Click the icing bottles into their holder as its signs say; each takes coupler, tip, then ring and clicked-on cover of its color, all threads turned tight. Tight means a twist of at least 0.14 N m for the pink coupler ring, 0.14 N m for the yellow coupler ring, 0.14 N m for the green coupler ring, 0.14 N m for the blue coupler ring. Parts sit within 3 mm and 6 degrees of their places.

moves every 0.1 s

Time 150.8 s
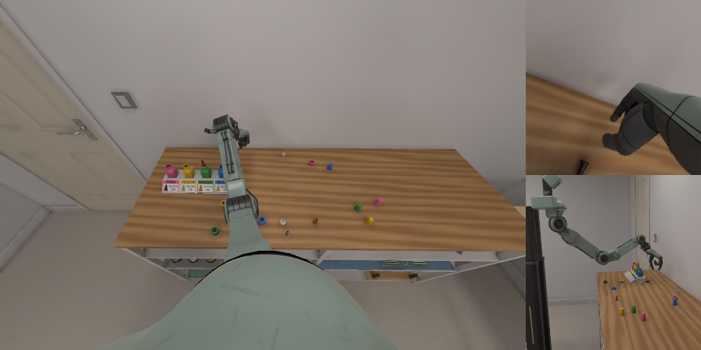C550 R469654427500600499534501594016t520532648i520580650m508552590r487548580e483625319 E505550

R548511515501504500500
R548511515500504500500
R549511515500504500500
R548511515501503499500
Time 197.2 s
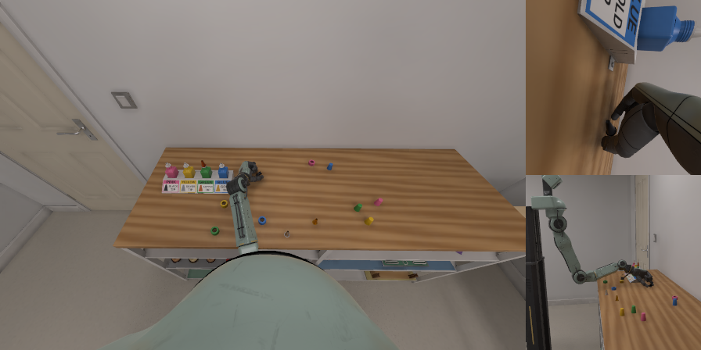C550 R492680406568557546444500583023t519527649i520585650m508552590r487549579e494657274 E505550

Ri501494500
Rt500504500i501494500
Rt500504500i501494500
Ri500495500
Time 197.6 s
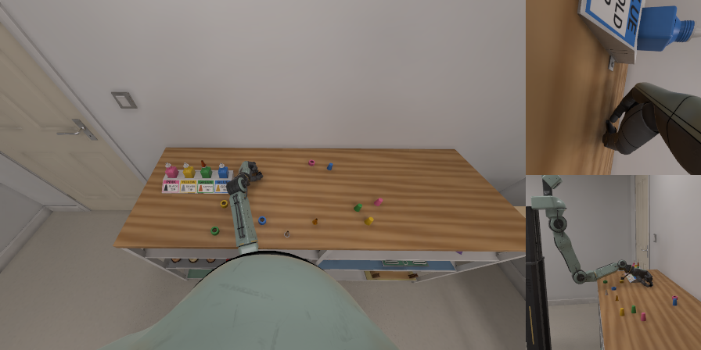C550 R492680406568557546444500583012t520533649i521578650m508552590r487549579e494657274 E505550

Rt500504500i500495500
Rt500504500i501495500
Rt500504500i501494500
Rt500504500i501494500
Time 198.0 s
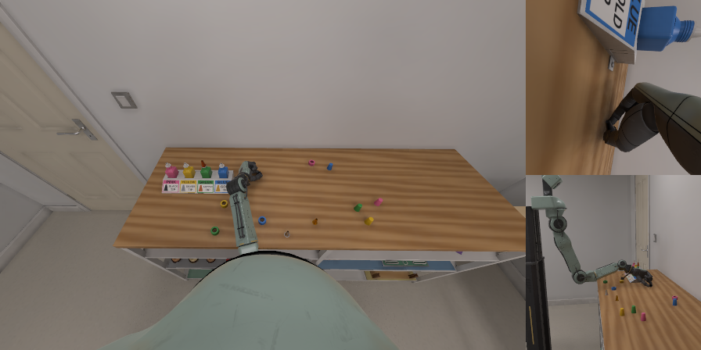C550 R492680406568557546444500583005t520538649i521572651m508552590r487549579e494657274 E505550

Rt500501499i500497499
Rt501506498i501493497m500500498r500500499
Rt501511497i502490496m500499496r500500496
Rt501507498i501495498
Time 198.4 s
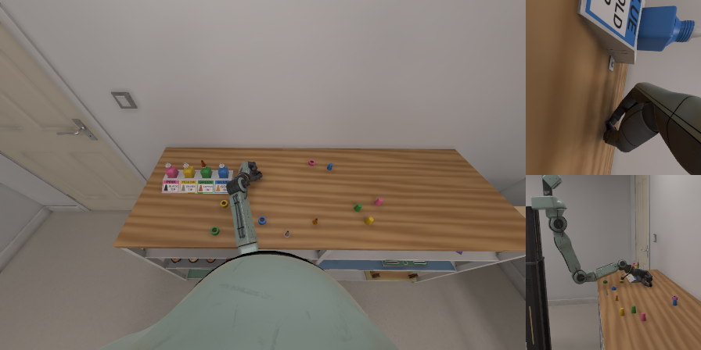C550 R492680406568557546444500583004t520538648i522569650m508552588r487549578e494657274 E505550

Rm500500496r500500496
Rm500500496r500500497
Rt500506499m500500496r500500497
Rm500500496r500501497
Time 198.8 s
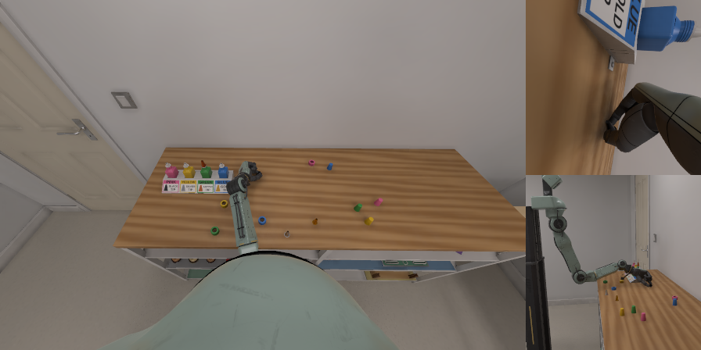C550 R492680406568557546444500583003t520538648i522570650m508552583r487549573e494657274 E505550

hold
Rm500500497r500501497
hold
Rm500501498r500501498
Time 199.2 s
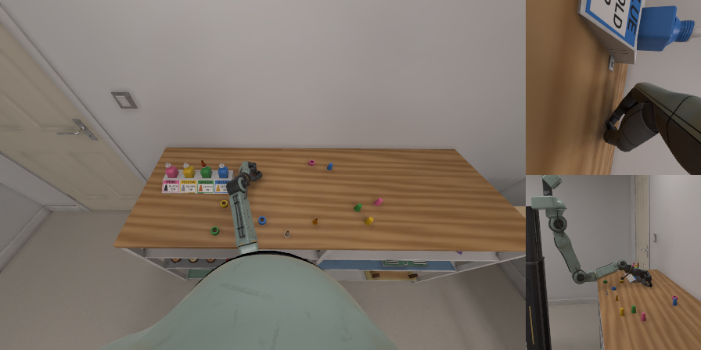C550 R492680406568557546444500583003t519538649i522570650m509552579r487550570e494657274 E505550

R500498500
R500495501500500501500
R501492501498500503500
R501491500496501506500
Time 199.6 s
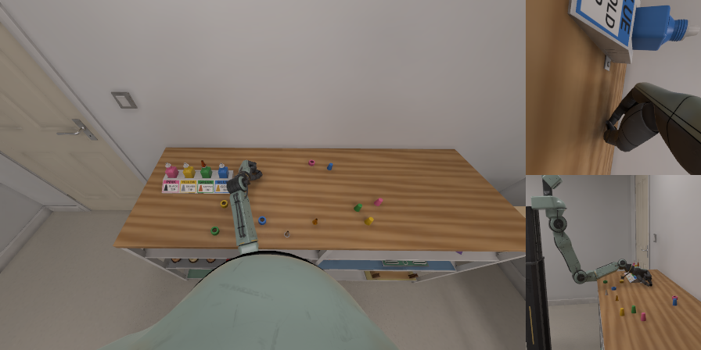C550 R492679406567559545444500583004t519539649i522570650m509553578r487551569e494656275 E505550

R502490501494501510500
R502490502491501513500
R502490502490501515500t501507498i501494498m500501499r500501500
R502491502490502516500t501509498i501492498r500501499
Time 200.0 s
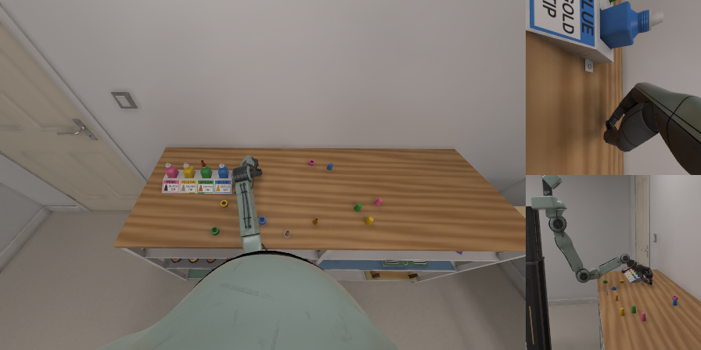C550 R492675406555575536445500584004t519539649i522570650m509554577r487551569e495654282 E505550

R503493502490502517500t501510497i501491497m500500499
R504494502490502517500t501508498i501492498m500500499
R504494502490502516500t501506498i501493498
R503495502490501516500i501494499
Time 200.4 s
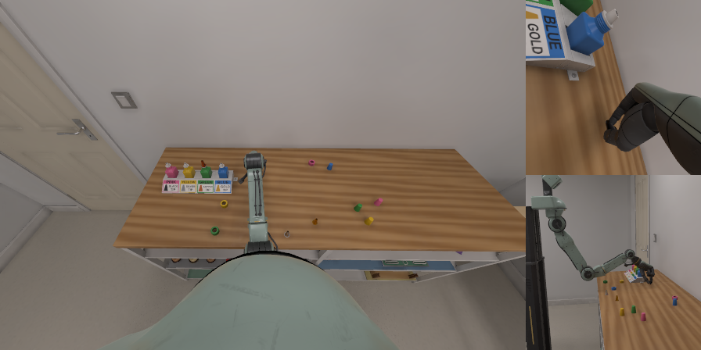C550 R493673407535591522448500585004t520539648i521570650m509554576r487552568e498650291 E505550

R503496502490501517500
R504497502490502517500t501508498i501493498
R504498502491502517500t501506499
R504498502491502517500
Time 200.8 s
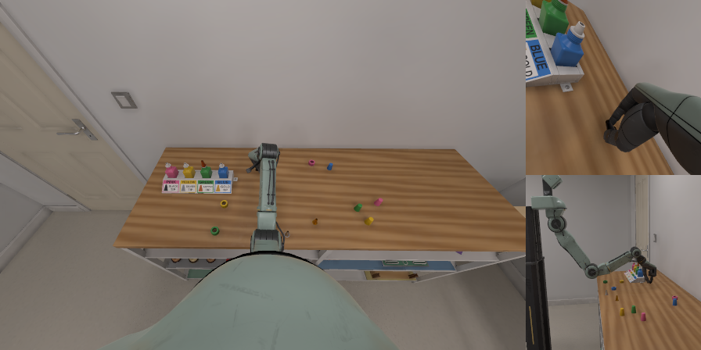C550 R493672407511599507450500587004t520539648i521570650m509554576r487552568e504645299 E505550

R504498502491502517500i501494498
R504499502491501517500i501495498
R504500501491501517500
R504500502491502517500t501507498i501494498
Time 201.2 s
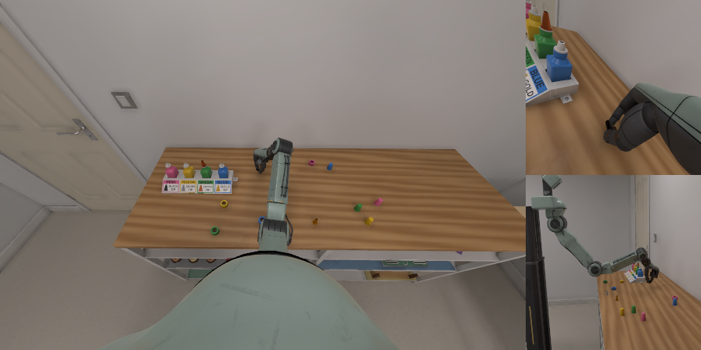C550 R493672407485599492452500588004t520539649i522570650m509554576r487552568e510640305 E505550

R504501502491502516500t501506498
R504501502492502517500m500500501
R504503501492502517500
R504504501492502517500t501507498
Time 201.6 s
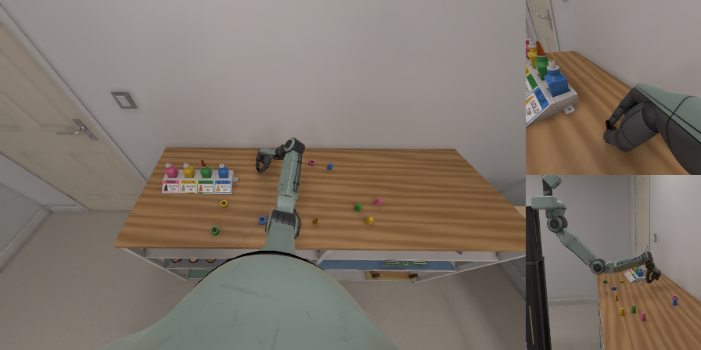C550 R494672407461590480454500589004t520539648i522570650m509554577r487552568e516635311 E505550

R503504502492501517500t500506499
R503505501492501517500
R504506501493502515500t501507498
R503506501494502513500t501509498i501492498m500500499
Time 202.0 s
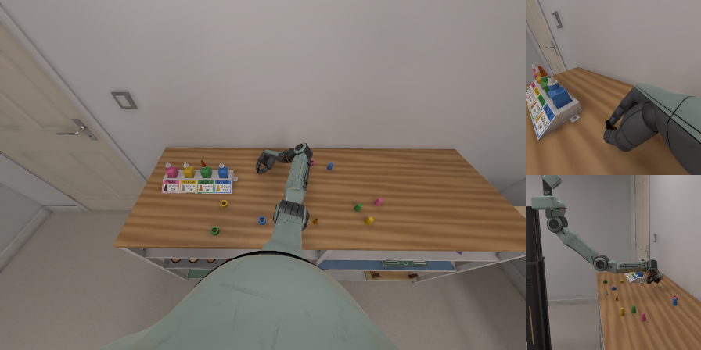C550 R494674407439574470456500590004t520539648i522570650m509554577r487552568e523628316 E505550

R502504501496501510500t501510497i501490497
R501502500497501506500t501511497i501489497
Rt501513496i502487496
Rt501508498i501492498
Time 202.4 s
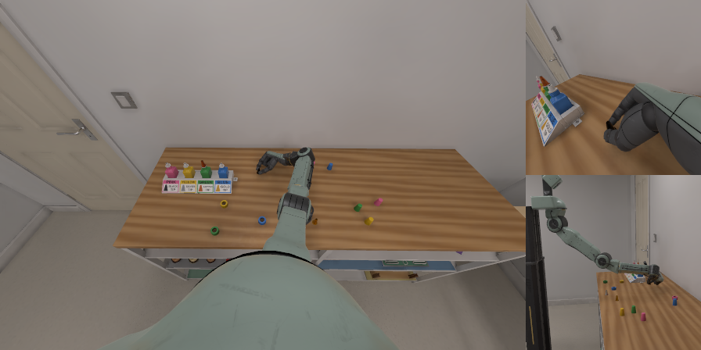C550 R494674407432565468457500590003t520540648i521570650m509554576r487552568e525623319 E505550

Rt501505499i501495499
Ri501495498
Ri501494498
Rm500500501
